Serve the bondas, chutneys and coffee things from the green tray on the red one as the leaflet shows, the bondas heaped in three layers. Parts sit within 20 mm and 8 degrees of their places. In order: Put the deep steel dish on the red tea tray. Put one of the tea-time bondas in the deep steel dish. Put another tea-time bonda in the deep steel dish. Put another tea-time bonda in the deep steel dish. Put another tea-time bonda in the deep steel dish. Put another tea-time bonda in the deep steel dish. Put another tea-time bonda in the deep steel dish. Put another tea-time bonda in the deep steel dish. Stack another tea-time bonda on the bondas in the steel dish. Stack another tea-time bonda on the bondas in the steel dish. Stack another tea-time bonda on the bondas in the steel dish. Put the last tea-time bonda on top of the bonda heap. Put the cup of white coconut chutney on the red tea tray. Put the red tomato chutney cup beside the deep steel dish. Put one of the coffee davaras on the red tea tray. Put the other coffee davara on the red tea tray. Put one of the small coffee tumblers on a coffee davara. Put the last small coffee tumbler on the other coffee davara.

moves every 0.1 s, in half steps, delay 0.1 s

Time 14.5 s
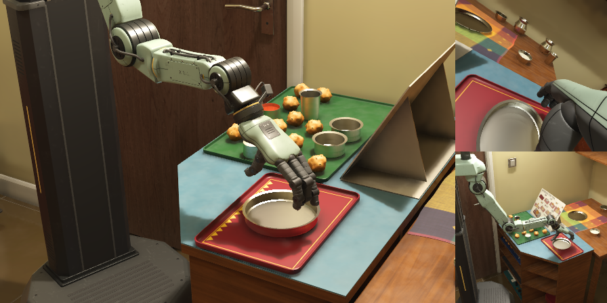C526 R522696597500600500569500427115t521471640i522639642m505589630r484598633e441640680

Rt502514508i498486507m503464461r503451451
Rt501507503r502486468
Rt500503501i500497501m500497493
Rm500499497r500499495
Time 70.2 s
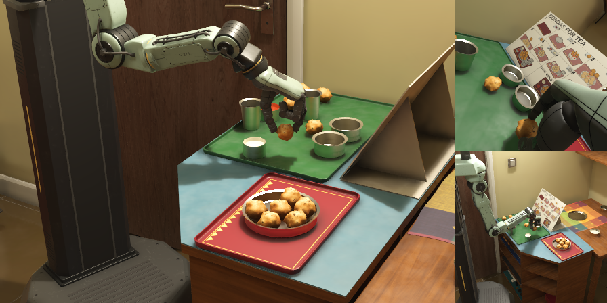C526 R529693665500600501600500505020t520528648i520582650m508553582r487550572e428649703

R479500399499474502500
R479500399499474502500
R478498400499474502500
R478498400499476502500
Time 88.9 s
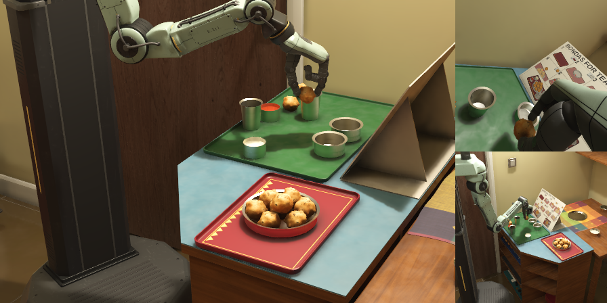C526 R545681695500600501600500508020t520528649i520582650m509553582r487550573e435648708

R470500398
R471500401499502502500
R471500401499504502500
R469500400
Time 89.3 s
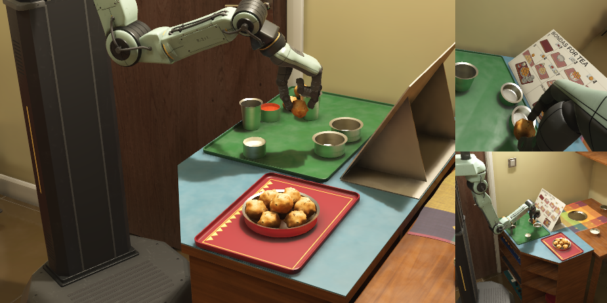C526 R538681673500600501600500507020t520528649i520582650m509553582r487550573e435648702

R469500400
R471498401498502499500
R469500400500504500500
R469500400
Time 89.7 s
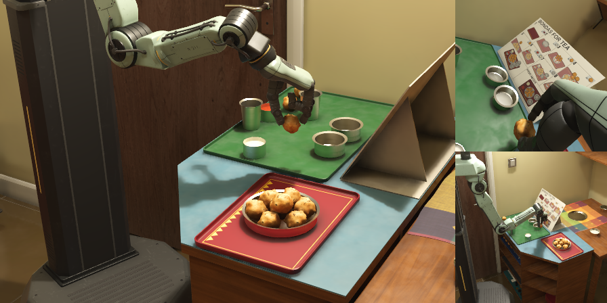C526 R531681647500600501600499505020t520528649i520582650m509553582r487550573e437646693

R469500400499502502500
R471500401
R471498401497502501500
R469500400
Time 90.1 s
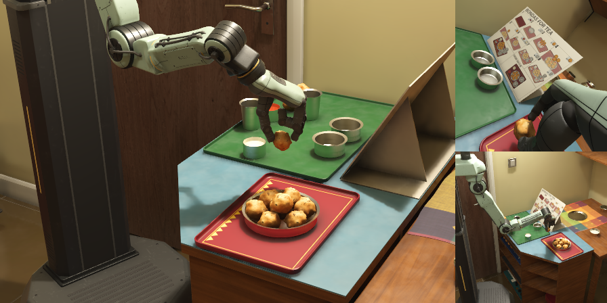C526 R525681628500600501600500504020t520528649i520582650m509553582r487550573e439641682

R470506403500502500500
R473514409500502500500
R478530426497502501500
R484544447
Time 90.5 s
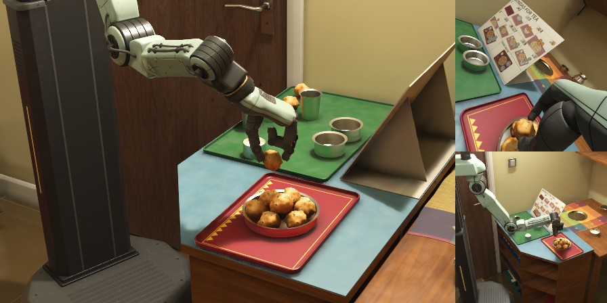C526 R519683607500600501600500503020t520528649i520582650m509553582r487550573e440635670

R491548472
R497544489
R498536499
R499522502
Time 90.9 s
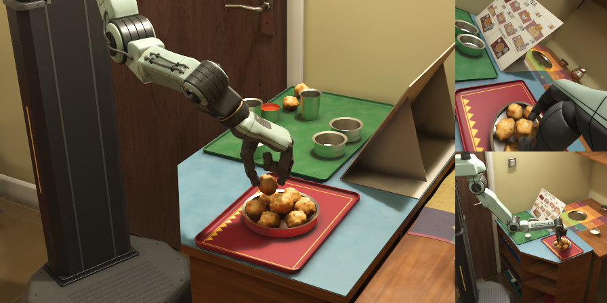C526 R517694601500600500600500503020t520528649i520582650m509553582r487550573e441634667

R501510503
hold
hold
R500502500
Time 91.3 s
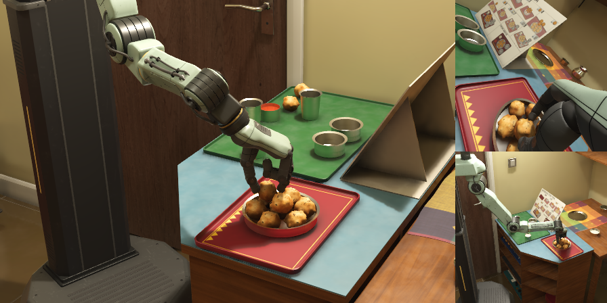C526 R517696601500600500600500503020t520528649i520582650m509553582r487550573e441634667

Ri500497500m500500499
R500502500t500501500i500499500m500500499
Rt500499500i500501500m500500501
Rm500500501
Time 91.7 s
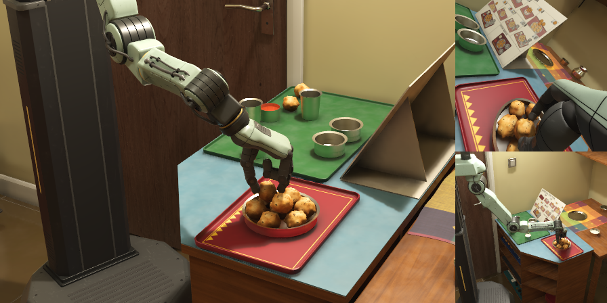C526 R517696601500600500600500503020t520528649i520582650m509553581r487550573e441634667

R500500500t500499500i500501500
R500494500t500499500i500501500
R500488500t500496500i499504500
R500478500t500493500i499508500m500500502r500499502
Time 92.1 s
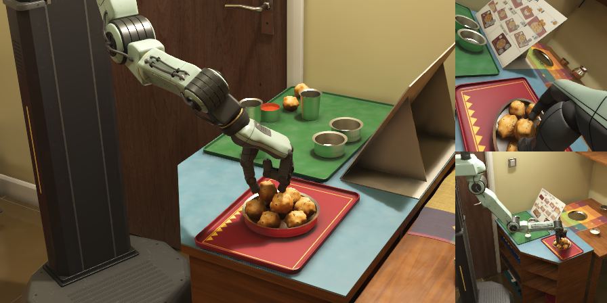C526 R517695601500600500600500503022t520527649i520584650m509553582r487550573e440634668

R502466505t500491500i500510500m500500505r500499504
R507454529t500494500m499500506r500499505
R510452556500502500500i500504500r500499504
R515466580m500500503r500500503
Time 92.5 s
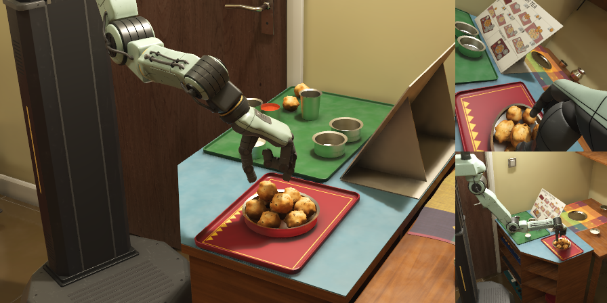C526 R518685607500600499600500502036t520518649i520594650m508553588r487548578e439637673

R520482599
R522494604502500501500m500500501
R522500604502502501500
R522502604
